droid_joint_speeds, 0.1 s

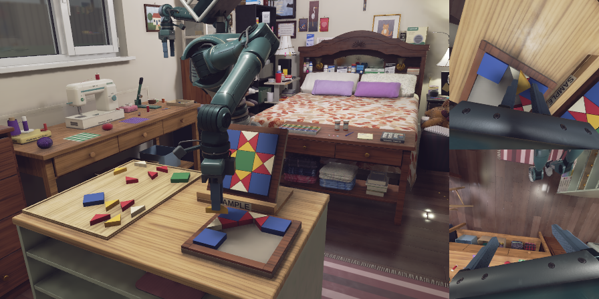R joints -8 122 32 111 -53 97 -145, 343 -330 380, 0 0 -100, 0 100 0, 110. L joints 69 134 -112 81 -65 57 -66, -46 701 77, 0 0 -100, -4 -100 0, 27. Torso joints 458. Base. Camera -173 1464 461, 13 -94 -31, -99 -13 -3

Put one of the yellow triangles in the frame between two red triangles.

[0.00, 0.00, 0.00, 0.00, 0.00, 0.00, 0.00, 0.00, 0.30, 0.22, -0.24, -0.38, 0.02, 0.12, -1.15, 0.81, 0.000, 0.000, 0.000, 0.00]
